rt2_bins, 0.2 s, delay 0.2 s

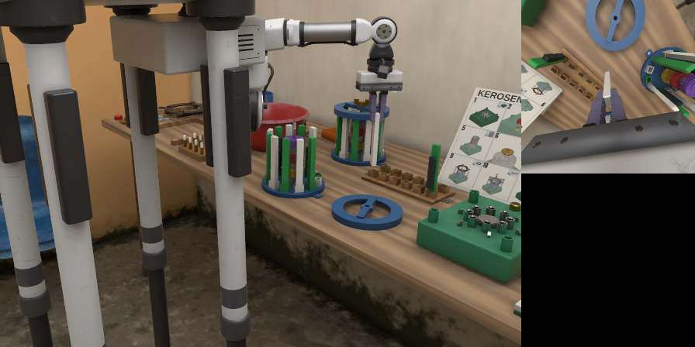R 730 30 218, 0 -1 -100, -83 55 -1, 11. Base. Camera -345 -803 558, 59 73 -35, 78 -63 0

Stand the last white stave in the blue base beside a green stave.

0 103 154 126 129 128 103 255 128 128 128
